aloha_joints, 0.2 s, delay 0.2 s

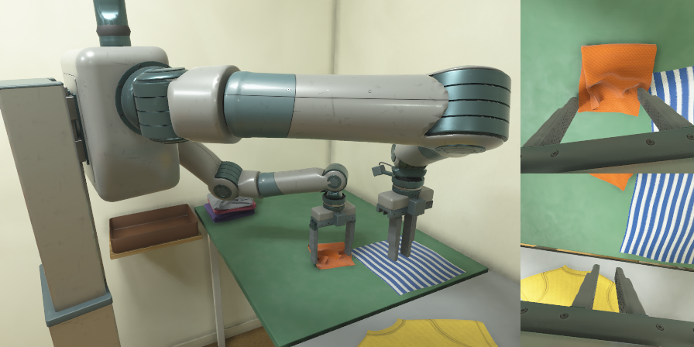R joints 93 55 -117 103 85 -65 -31, 571 -366 932, 0 0 -100, 98 -18 0, 30. L joints 40 -13 -48 65 22 -101 127, 576 -130 804, -1 0 -100, 97 -22 -1, 112. Torso joints 821. Base. Camera -124 -812 1414, 51 79 -33, 83 -55 -3
[0.692, -0.220, -0.845, 1.140, 0.388, -1.764, 2.224, 0.87, 1.622, 0.959, -2.046, 1.804, 1.492, -1.138, -0.535, 0.23, 0.821, 0.000, 0.000, 0.000]

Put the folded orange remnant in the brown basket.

[0.747, -0.196, -0.884, 1.209, 0.478, -1.835, 2.284, 0.87, 1.616, 0.957, -2.048, 1.801, 1.488, -1.131, -0.535, 0.23, 0.825, 0.000, 0.000, 0.000]
